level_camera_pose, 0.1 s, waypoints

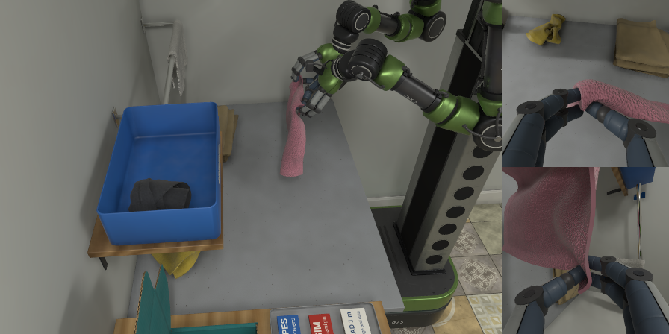R 119 691 1122, -85 46 -25, -47 -88 -2, 0, tips 0 -6 141, 12 7 144, -12 6 144. L 121 686 962, -59 80 -2, -4 0 100, 0, tips 0 7 142, 12 -10 145, -12 -9 144. Base. Camera 1001, -2 68 73, 100 3 0
R530673531415546475453412498000t500500500i500500500m500500500 L530671490441580498496500600000t500500500i500500500m500500500 B500500500

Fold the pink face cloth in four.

R540676531416548475451413498000t500515492i500490495m500489495 L541675491439579498497500600000t500485492i500515494m500514494
